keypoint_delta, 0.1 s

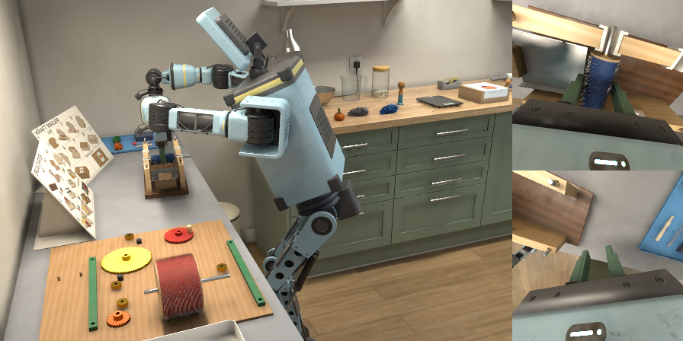R -471 616 2267, 0 100 0, -73 0 68, 29. L -407 688 1961, 1 100 0, -22 0 98, 49. Base. Camera 1620, -1 36 93, 100 4 0

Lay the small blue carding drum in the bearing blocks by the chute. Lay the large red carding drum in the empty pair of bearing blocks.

R500500500 L500501500497500513503500487 B500500500
